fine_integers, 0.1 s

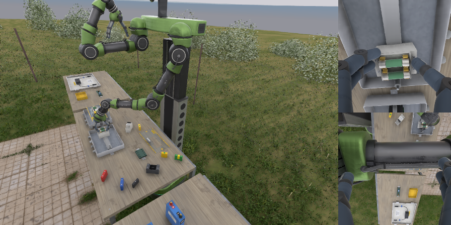R 241 -241 1633, 0 0 -100, 100 0 0, 126, tips 0 -75 146, 12 74 147, -12 74 147. L 509 -150 969, -1 0 -100, 94 -34 -1, 52, tips 0 35 146, 12 -29 146, -12 -38 147. Base. Camera 814 943 1800, -58 -62 -54, -75 66 4
24078,-24133,163321,-22201,-22202,19,12610,0,-7485,14559,1151,7362,14674,-1152,7362,14674,50922,-14966,96931,-25666,-18014,199,5180,0,3524,14577,1151,-2928,14609,-1152,-3804,14672,0,0,0

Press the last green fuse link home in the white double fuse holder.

24083,-24167,163315,-22208,-22208,31,12610,0,-7483,14560,1152,7360,14675,-1151,7360,14675,50927,-15056,98047,-25671,-18011,198,6150,0,3999,14572,1152,-3715,14635,-1152,-3904,14672,-2,-3,-3
